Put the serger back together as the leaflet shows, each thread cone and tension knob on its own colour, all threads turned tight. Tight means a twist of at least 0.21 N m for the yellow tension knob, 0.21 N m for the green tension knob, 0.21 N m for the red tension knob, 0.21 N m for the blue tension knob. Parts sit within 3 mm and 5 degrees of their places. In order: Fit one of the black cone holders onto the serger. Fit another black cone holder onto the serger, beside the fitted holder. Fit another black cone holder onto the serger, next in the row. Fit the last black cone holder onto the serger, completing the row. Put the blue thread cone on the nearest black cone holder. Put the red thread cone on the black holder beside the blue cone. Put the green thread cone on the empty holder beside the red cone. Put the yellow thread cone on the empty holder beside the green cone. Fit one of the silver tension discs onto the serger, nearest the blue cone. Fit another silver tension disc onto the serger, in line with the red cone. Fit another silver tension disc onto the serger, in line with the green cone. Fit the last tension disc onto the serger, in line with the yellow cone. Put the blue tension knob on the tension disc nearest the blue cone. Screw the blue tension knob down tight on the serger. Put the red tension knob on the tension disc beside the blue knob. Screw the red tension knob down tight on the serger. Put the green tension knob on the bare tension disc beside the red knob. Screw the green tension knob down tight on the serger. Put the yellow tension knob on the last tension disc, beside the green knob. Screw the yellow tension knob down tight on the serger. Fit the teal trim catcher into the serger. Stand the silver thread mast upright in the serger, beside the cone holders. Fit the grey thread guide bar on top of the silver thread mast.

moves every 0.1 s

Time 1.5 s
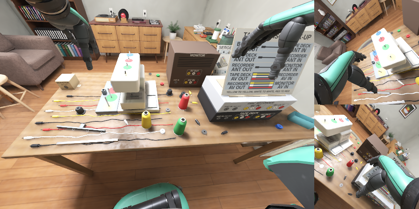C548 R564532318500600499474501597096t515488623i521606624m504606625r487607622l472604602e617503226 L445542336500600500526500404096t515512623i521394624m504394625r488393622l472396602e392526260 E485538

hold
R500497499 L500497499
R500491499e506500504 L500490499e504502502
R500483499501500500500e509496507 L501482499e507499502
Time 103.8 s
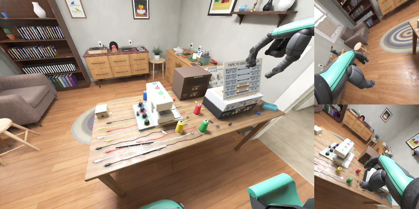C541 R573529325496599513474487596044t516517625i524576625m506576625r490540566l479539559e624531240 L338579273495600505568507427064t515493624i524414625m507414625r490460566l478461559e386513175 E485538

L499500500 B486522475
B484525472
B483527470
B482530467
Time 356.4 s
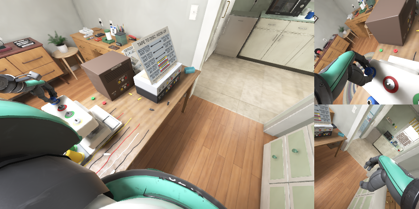C551 R615526265505599512534487593044t516517625i524576625m506576625r490540566l479539559e606528165 L362596340499600500532500405024t514476624i524438626m506436626r490460566l479461559e381498250 E520548

L500500499499506500500t503476494i498509497m500508496r500500497l500499498
L499500500499514500500t504465487i498516494m499515493
L498500500500521499500t504462483i497520492m499518491r500500497l501500497
L498500500500527499500t503461482i497521491m499519491r500500497l501499498
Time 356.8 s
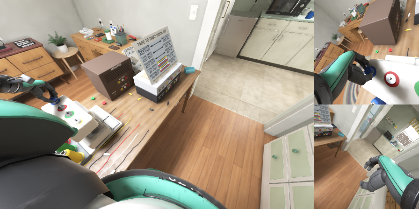C551 R615526265504599512534487593044t516517625i524576625m506576625r490540566l479539559e606528165 L362596339499600499515499401019t517472624i524438625m505438624r490460563l479460557e377505245 E520548

L499500500500531499500r500500497l501499498
L500500500499535500500t499462482i496522491m500517492r500500497l500500498
L501500500499535500500t496462483i495522491r500500497l500500498
L500500501500530500500t493464483l500500498
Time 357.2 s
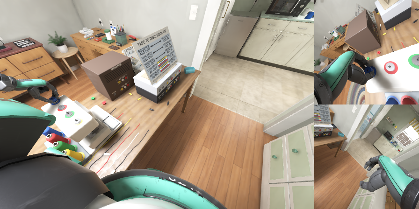C551 R615526265505599513534487593044t516517625i524576625m506576625r490540566l479539559e606528165 L362596339499600498469498405016t524470624i522438625m503440624r490460559l479460554e373523242 E520548

L500500500500522499500
L500499500500511500500t488464483i498523490m502514493r500499498l500499498
L500499500500504500500t485465483
hold
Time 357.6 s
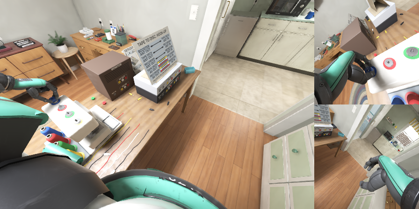C551 R615526265505599513534487593044t516517625i524576625m506576625r490540566l479539559e606528165 L362596339500600499452499413013t527469623i529441625m503441624r490459557l478459552e373526245 E520548

Lt483465483i492518493r499499499l500499499
Lt491474490i493511496m502511495r500499500
L500500500t497494499i499503499m501503499r500500501l500501500
Lt502501500i503500500m500501500r500501501l500501501
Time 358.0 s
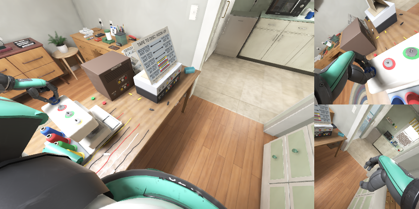C551 R615526265505599513534487593044t516517625i524576625m506576625r490540566l479539559e606528165 L362596339500600499451499413015t527470624i528440625m504439625r490459557l478459551e372526244 E520548

Lt501501500i502499500m499500500
Lt500502499i501498499m499498499
Li501498499m500497499
Lt495507500i501491500m500492500r500500502l501500501
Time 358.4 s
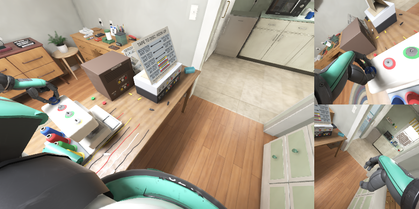C551 R615526265505599512534487593044t516517625i524576625m506576625r490540566l479539559e606528165 L362596339500600499451499413020t528472623i529438624m503437624r490460558l478459552e372527245 E520548

Lt491511501i498487501m502487501r500501503l500500503
Lt490508501i498490501m502490501r500500505l501501503
Li496495501m502495501r500500504l500501502
Lt496500500i496499500m502499500r500500502l501502503
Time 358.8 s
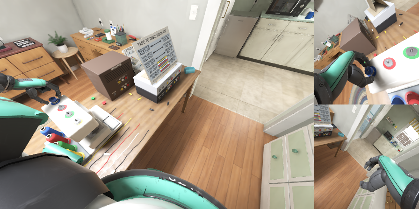C551 R615526265505599512534487593044t516517625i524576625m506576625r490540566l479539559e606528165 L362596339500600498451499413041t517481624i526426626m505426625r490460563l478460555e373527245 E520548

Lr500500502
L500498500t498499501r500500502l501501503
L500494500r500500502
L500490500t499500500r500500502
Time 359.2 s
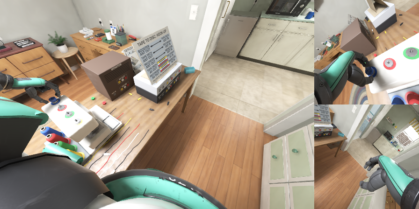C551 R615526265505599512534487593044t516517625i524576625m506576625r490540566l479539559e606528165 L362595339500600499451499413040t515481625i524426625m506426625r490460565l479462558e373526244 E520548

L500485500l500499501
L500482499
L500484499499500500500
L500489500
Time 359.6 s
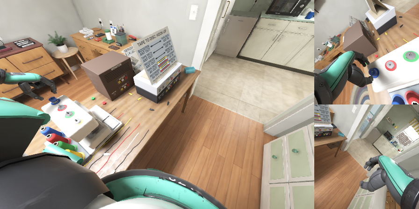C551 R615526265505599512534487593044t516517625i524576625m506576625r490540566l479539559e606528165 L362589339499600498451498413040t515481624i524426625m506426625r490460566l479461559e373525243 E520548

hold
hold
hold
hold
L506498506500499500500t500503500i500496500m500496500
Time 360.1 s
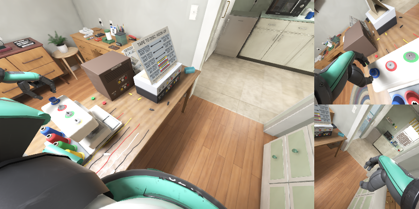C551 R615526265505599512534487593044t516517625i524576625m506576625r490540566l479539559e606528165 L362588339500600498451498413040t515481624i524426625m506426625r490460566l479461559e373525243 E520548

L514497514500498500500
L524497524500496500500t500503500
L531498532500494500500
L537498538501494500500
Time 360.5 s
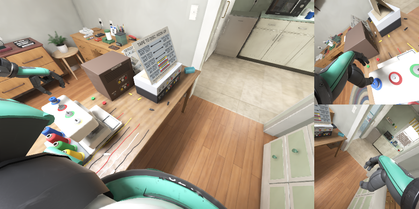C551 R615526265505599513534487593044t516517625i524576625m506576625r490540566l479539559e606528165 L371587349500600498456498410047t515484624i524422625m506422625r490460566l479461559e373524249 E520548

L539499540501494500500
L538499538500493500500
L535500535500494500500
L527499527501495500500
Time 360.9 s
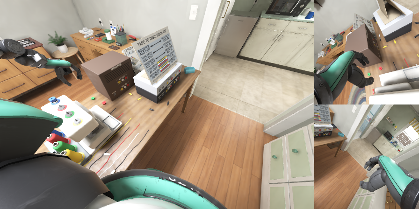C551 R615526265505599512534487593044t516517625i524576625m506576625r490540566l479539559e606528165 L386587365500600498464498407047t515484624i524422625m506422625r490460566l479461559e374524262 E520548

L518499519
L509499509501498500500
L503500502
hold
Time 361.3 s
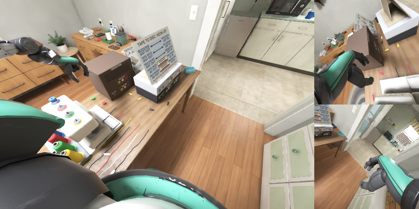C551 R615526265505599512534487593044t516517625i524576625m506576625r490540566l479539559e606528165 L391587370500600499467499406047t515484624i524422625m506422625r490460566l479461559e374526266 E520548

hold
hold
B503498503
B508494510
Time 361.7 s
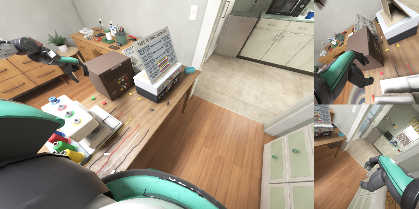C551 R615526265505599513534487593044t516517625i524576625m506576625r490540566l479539559e606528165 L392587370500600499467499406047t515484624i524422625m506422625r490460566l479461559e375526266 E520548

B513489517
B519484524
B525479530
B530476537
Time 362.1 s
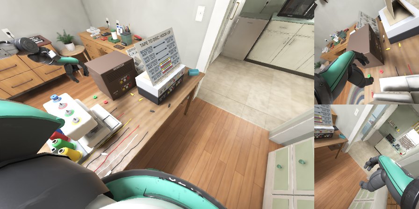C551 R615525265505599513534486593044t516517625i524576625m506576625r490540566l479539559e607528166 L391587370501600499467499406047t515484624i524422625m506422625r490460566l479461559e375526266 E520548

B534473542
B538470547
B542467552
B545465556
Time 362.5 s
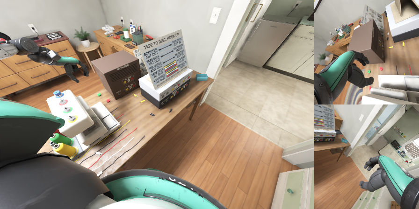C551 R615525265505599513534486593044t516517625i524576625m506576625r490540566l479539559e607528166 L391587370501600499467499406047t515484624i524422625m506422625r490460566l479461559e375526266 E520548

B548463559
B550461560
B551460562
B551461562
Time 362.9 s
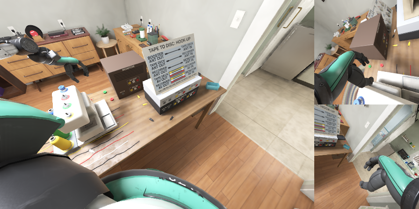C551 R615526265505599513534487593044t516517625i524576625m506576625r490540566l479539559e606528165 L391586370500600499467499406047t515484624i524422625m506422625r490460566l479461559e374526266 E520548

B551462562
B549462560
B547463558
B545465555
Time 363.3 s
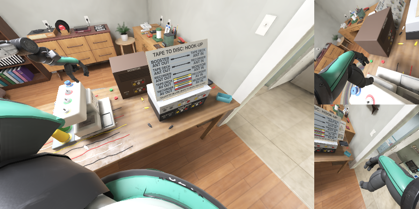C551 R615526265504599512534487593044t516517625i524576625m506576625r490540566l479539559e606528165 L391586370500600499467499406047t515484624i524422625m506422625r490460566l479461559e374526266 E520548

B542467551
B538470546
B534473541
B529477536
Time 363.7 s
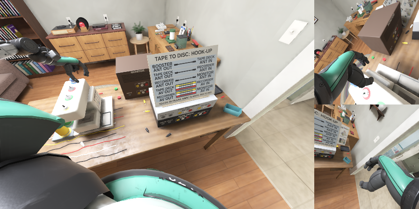C551 R615526265504599512534487593044t516517625i524576625m506576625r490540566l479539559e605528165 L391586370500600499467499406047t515484624i524422625m506422625r490460566l479461559e374526266 E520548

B523481530
B518485523
L498500499 B513489516
B507494508
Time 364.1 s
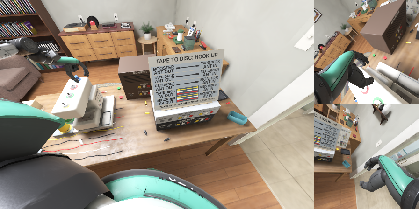C551 R615526265504599512534487593044t516517625i524576625m506576625r490540566l479539559e606528165 L391586370500600499467499406047t515484624i524422625m506422625r490460566l479461559e374526266 E520548

hold
hold
hold
hold
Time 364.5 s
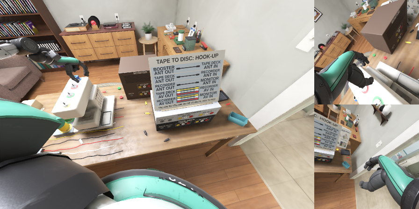C551 R615526265505599513534487593044t516517625i524576625m506576625r490540566l479539559e606528165 L392587370500600499467499406047t515484624i524422625m506422625r490460566l479461559e375526266 E520548

hold
hold
hold
hold
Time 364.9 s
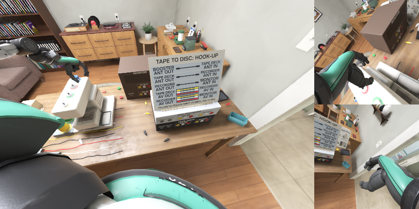C551 R615526265505599512534487593044t516517625i524576625m506576625r490540566l479539559e606528165 L391587370500600499467499406047t515484624i524422625m506422625r490460566l479461559e374526266 E520548

L505500506500499500500
L513499514500498500500
L523499523500496500500
L529499531500494500500
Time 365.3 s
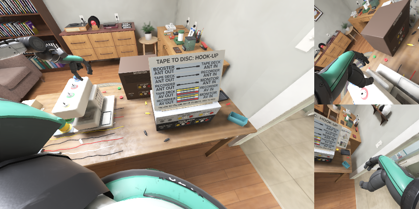C551 R615526265505599513534487593044t516517625i524576625m506576625r490540566l479539559e606528165 L395586374500600499469499405047t515484624i524422625m506422625r490460566l479461559e376528271 E520548

L534498537500493500500
L536498539501493500500
L536498538501493501500
L533497535501494501500
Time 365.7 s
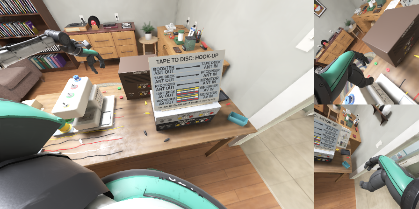C551 R615526265505599512534487593044t516517625i524576625m506576625r490540566l479539559e606528165 L411586391501600499480499402047t515484624i524422625m506422625r490460566l479461559e382535287 E520548

L526497527501495501500
L517498518501496500500
L508499509
hold
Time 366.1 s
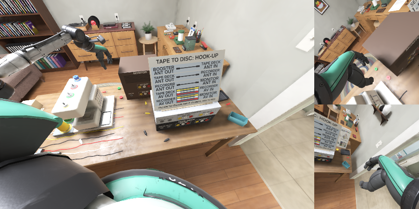C551 R615526265505599512534487593044t516517625i524576625m506576625r490540566l479539559e606528165 L419585399501600500485500401047t515484624i524422625m506422625r490460566l479461559e389539295 E520548

hold
hold
L501506500
L501513501
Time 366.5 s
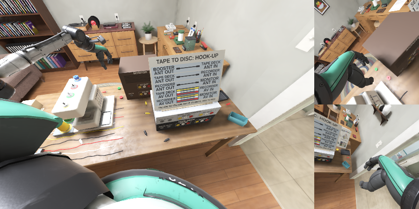C551 R615526265505599513534487593044t516517625i524576625m506576625r490540566l479539559e606528165 L419586400501600500485500401047t515484624i524422625m506422625r490460566l479461559e389539295 E520548

L501522501
L500529501
L500534501
L500536501
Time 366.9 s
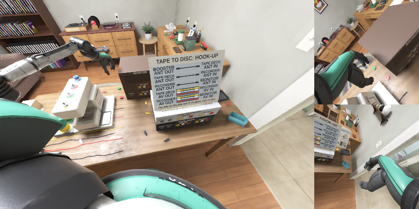C551 R615526265505599512534487593044t516517625i524576625m506576625r490540566l479539559e606528165 L419598400500600500485500401047t515484624i524422625m506422625r490460566l479461559e390542296 E520548

L500537500
L501537500e505507505
L500535500
L501531500
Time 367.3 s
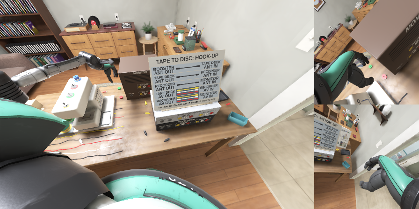C551 R615526265505599513534487593044t516517625i524576625m506576625r490540566l479539559e606528165 L419613400501600500485500401047t515484624i524422625m506422625r490460566l479461559e392546298 E520548

L500526499
L500517499
L500509499
L500502500
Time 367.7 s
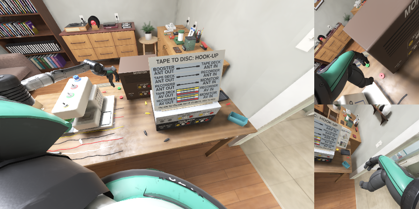C551 R615526265505599512534487593044t516517625i524576625m506576625r490540566l479539559e606528165 L420621400501600500485500401047t515484624i524422625m506422625r490460566l479461559e393548298 E520548

hold
hold
hold
L500506500
L500513500
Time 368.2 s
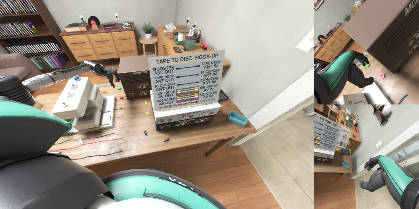C551 R615526265505599513534487593044t516517625i524576625m506576625r490540566l479539559e606528165 L420623400501600500485500401047t515484624i524422625m506422625r490460566l479461559e393549298 E520548

L500524500
L500531501
L501535500
L501533500
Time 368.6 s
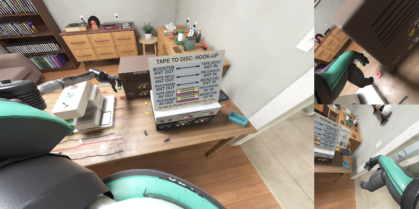C551 R615526265505599512534487593044t516517625i524576625m506576625r490540566l479539559e606528165 L420634400501600500485500401047t515484624i524422625m506422625r490460566l479461559e397554300 E520548

L500526500
L500517500
L500509500
hold
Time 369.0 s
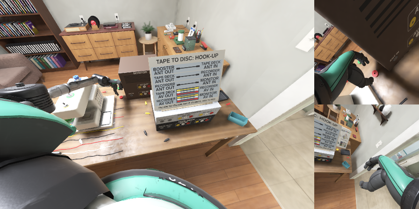C551 R615526265505599512534487593044t516517625i524576625m506576625r490540566l479539559e606528165 L420642400501600500485500401047t515484624i524422625m506422625r490460566l479461559e400558302 E520548

hold
hold
L499506500
L499514500
L500522500
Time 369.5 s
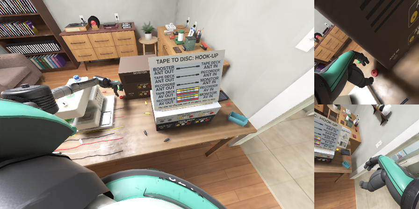C551 R615526265505599513534487593044t516517625i524576625m506576625r490540566l479539559e606528165 L420646400501600500485500401047t515484624i524422625m506422625r490460566l479461559e402560302 E520548

L501527500t500497500i500503500m500502500
L500526500t500495500i500502500
L500520500t501486498i499506499m500506499r500499498l500500499
L500513500t500499500i500501500m500501500r500499500l500500501
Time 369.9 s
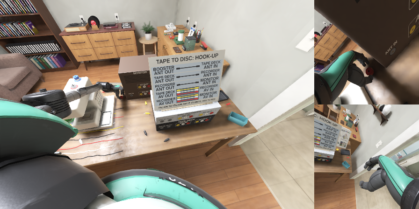C551 R615526265505599512534487593044t516517625i524576625m506576625r490540566l479539559e606528165 L420656400501600500485500401034t516475623i523426625m506426624r490460565l479461559e408566303 E520548

L500508500r500500501l500500501
Lm500499501l500500501
hold
Lt500502500
Lt500501500
Lt500497500i500503500m500503500
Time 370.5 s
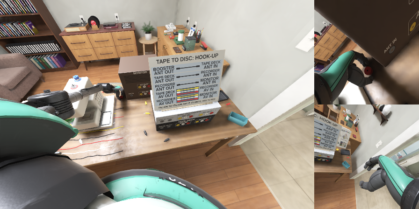C551 R615526265505599512534487593044t516517625i524576625m506576625r490540566l479539559e606528165 L420657400500600500485500401041t515481624i524425625m506425625r490460566l479461560e410567304 E520548

Lt500495500i500505500m500505500
Li500505500m500505500
Lt500496500i500505500m500505500
Lt500497500i500505500m500505500
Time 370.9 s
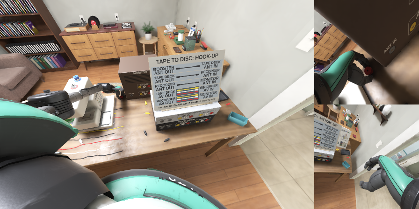C551 R615526265505599512534487593044t516517625i524576625m506576625r490540566l479539559e606528165 L420657400500600500485500401031t515476624i524431625m506431625r490460566l479461560e410567304 E520548

Lt500497500i500505500m500505500
Lt500497500i500505500m500505500
Lt500496500i500505500m500503500
Lt500501500i500505500m500500499
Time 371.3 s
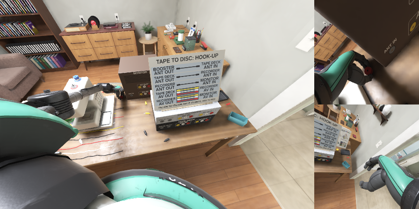C551 R615526265505599512534487593044t516517625i524576625m506576625r490540566l479539559e606528165 L419657400500600500485500401024t515474624i524436626m506435626r490460566l479461560e410567304 E520548

Lt500497500i499501500m500503499
Lt501490498i499503499m500506498r500500498l500500498
Lt501485496i499504498m500507498r500500497l501500497
Lt501487497i499505498r500500497
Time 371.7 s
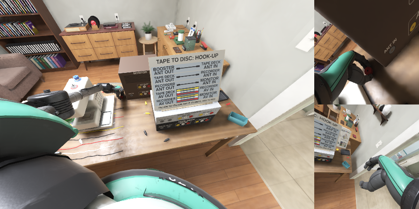C551 R615526265505599512534487593044t516517625i524576625m506576625r490540566l479539559e606528165 L419657400500600500485500401022t515474624i524437626m507436625r490460565l479461558e410567304 E520548

Lt501487497i499507498m499507498r500500497l501499497
Lm499508497r500500497
Lr500500497l500500498
Lr500500497l500500498
